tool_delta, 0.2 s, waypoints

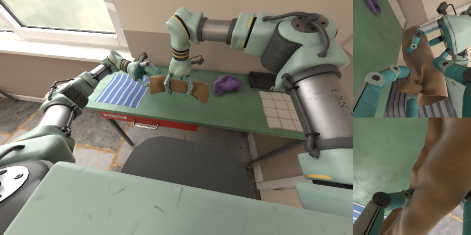R 14 382 422, -1 100 0, -16 0 -99, 48, tips 0 1 142, 36 32 146, -36 31 146. L -91 365 458, 90 15 -40, 18 -98 4, 32, tips 0 45 147, 12 -7 147, -12 -7 146. Base. Head 10 56. Camera 1247, 0 83 56, 100 0 0

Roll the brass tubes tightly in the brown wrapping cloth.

R500500499500500500503t500517488i500488500m500490500 L500500500500500500492t500486503i500500500m500500500 B500500500
